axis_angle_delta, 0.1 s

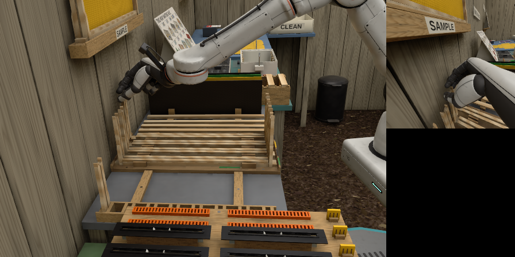R 855 -205 186, 75 -17 -64, -3 -97 23, 15, tips 22 48 176, 33 78 175, 9 90 179, -14 61 79, -31 60 73. Base. Camera 703 847 537, -5 -91 -42, -100 8 -5

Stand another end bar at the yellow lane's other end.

position: 0.0 0.0 -0.3; gripper: 0.0; thumb: -0.2 1.2 -0.4; middle: -0.1 -1.2 -0.5; ring: 0.0 0.0 0.0; little: 0.1 0.0 0.0
base: 0.0 0.0 0.0
